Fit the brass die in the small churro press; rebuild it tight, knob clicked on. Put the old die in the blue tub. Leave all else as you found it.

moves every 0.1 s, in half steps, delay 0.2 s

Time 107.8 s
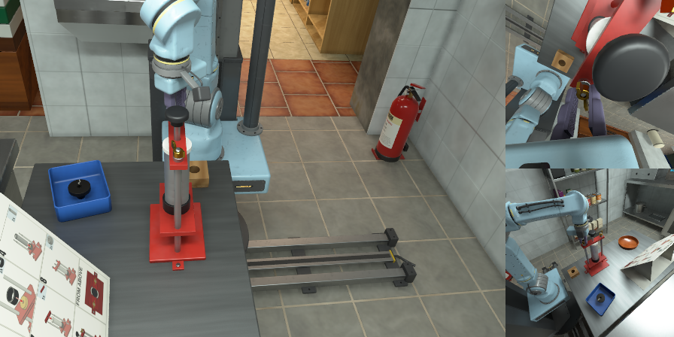C540 R474632438501600500442500418016e479583520

hold
hold
hold
hold
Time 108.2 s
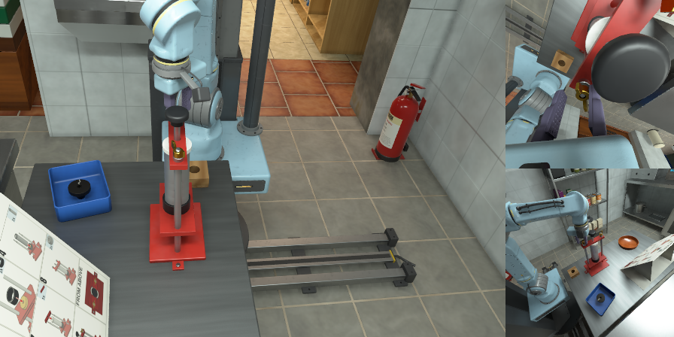C540 R473632438501600499442500419041e479583520

R499500503
R491498506503500501500
R484494513503500503500
R484494524
R494498533
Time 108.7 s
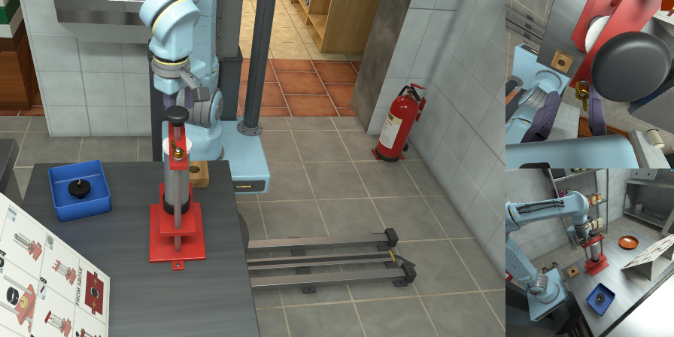C540 R473632439500600500442500419044e479583520

R509500533
R522500528
R535500516
R541502501
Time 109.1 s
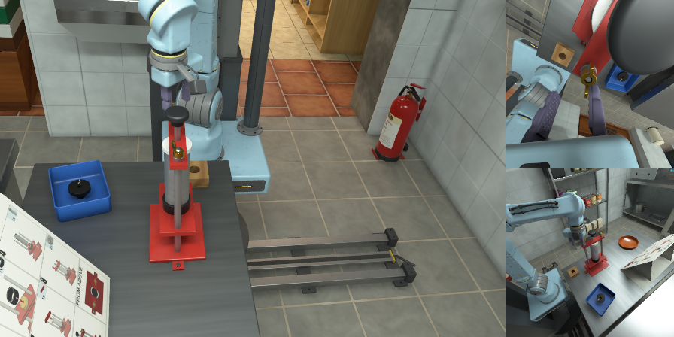C540 R472631445499600501442500419044e480582526

R539502480
R530500468
R514500460
R494500459
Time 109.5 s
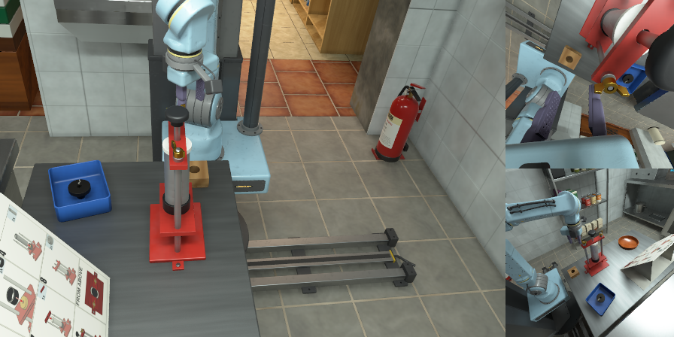C540 R479631445499600501442500419044e481582526

R476502467
R464502480
R456500498
R457500517
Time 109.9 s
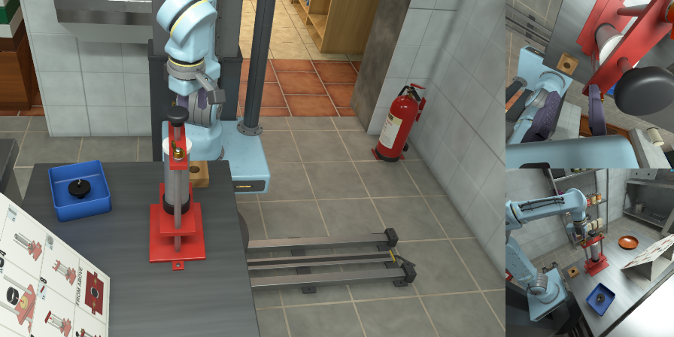C540 R479631437499600501442500419044e479583519

R469500534
R484500541
R507500538
R524500531
